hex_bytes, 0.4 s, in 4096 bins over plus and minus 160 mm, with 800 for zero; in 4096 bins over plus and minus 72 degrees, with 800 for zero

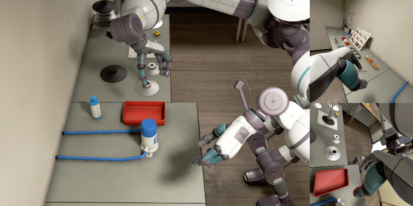R -13 893 1048, 10 95 -29, 68 15 71, 82, tips 21 7 154, 30 109 155, 6 110 155. L 122 866 669, -66 73 20, 30 1 95, 26, tips 22 -26 153, 22 -91 155, 8 -55 93. Camera 1114, -1 70 71, 100 1 0

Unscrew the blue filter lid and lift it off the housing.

6154979537D28D1BDD4F38008008008008008008008008007FF7FD7FF800800800C6D800800800800800800800800800
